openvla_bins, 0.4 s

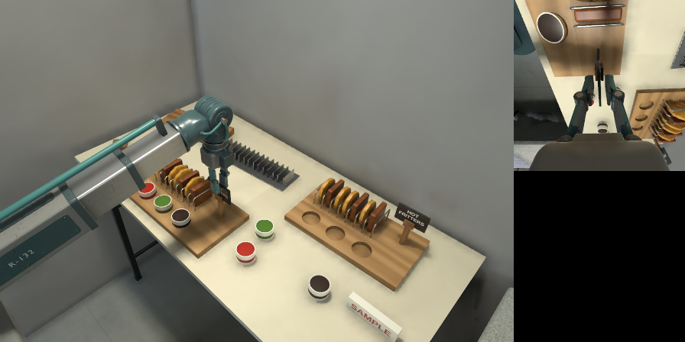R -103 38 1048, 0 76 65, 69 -47 55, 18. Base. Camera 1636, 0 -76 -65

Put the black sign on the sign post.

128 119 120 128 128 128 64 128 128 128
